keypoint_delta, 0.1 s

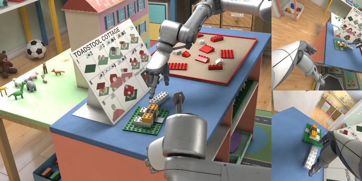R 50 660 1215, 0 100 0, -62 0 -78, 73, tips 9 -10 133, 17 110 135, 7 47 80, -11 43 71. L 69 540 682, 49 57 66, 84 -50 -19, 104, tips 9 10 133, 25 -112 135, 6 -113 135, -11 -113 131. Base. Camera 716, -3 48 88, 100 7 0

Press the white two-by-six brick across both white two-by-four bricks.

R500520500503500503496500498t500500500i500502500m500500500r500500499 L500500500 B500500500
